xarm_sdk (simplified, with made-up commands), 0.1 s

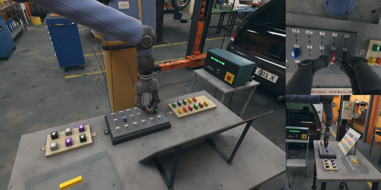R 669 -119 86, 0 6 -100, 0 100 6, 2, tips 0 -12 176, 15 13 177, -15 12 178. Base. Camera 1257 -403 620, -75 33 -57, 40 92 0
arm.set_servo_cartesian([669.4, -118.9, 86.4, 176.3, 0.1, 179.9])
arm.set_gripper_position(12)
arm.move_thumb(0.0, -12.4, 175.6)
arm.move_index(15.2, 13.1, 177.5)
arm.move_middle(-15.2, 11.5, 177.7)
base.move(0.0, 0.0, 0.0)

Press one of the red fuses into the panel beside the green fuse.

arm.set_servo_cartesian([669.7, -119.0, 80.0, 176.3, 0.2, 179.9])
arm.set_gripper_position(0)
arm.move_thumb(0.0, 14.1, 160.6)
arm.move_index(15.2, -8.8, 167.5)
arm.move_middle(-15.2, -9.9, 167.3)
